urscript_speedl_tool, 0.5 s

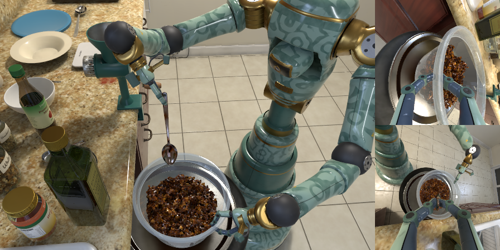R -49 456 494, 53 78 -33, 14 -46 -88, 0, tips 0 -4 97, 0 3 95. L 73 666 286, -77 63 7, -50 -66 56, 2, tips 0 5 96, 0 -7 96. Camera 1573, 1 73 68, 100 -1 0

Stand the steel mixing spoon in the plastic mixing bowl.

speedl(in_tool([-0.055, -0.069, 0.101, 0.10, 0.05, 0.26]), a=5) # right
rq_move(255) # right
set_thumb([0.000, 0.000, 0.000]) # right
set_index([0.000, 0.000, 0.000]) # right
speedl(in_tool([0.000, 0.000, 0.000, 0.00, 0.00, 0.00]), a=5) # left
rq_move(255) # left
set_thumb([0.000, 0.000, 0.000]) # left
set_index([0.000, 0.000, 0.000]) # left
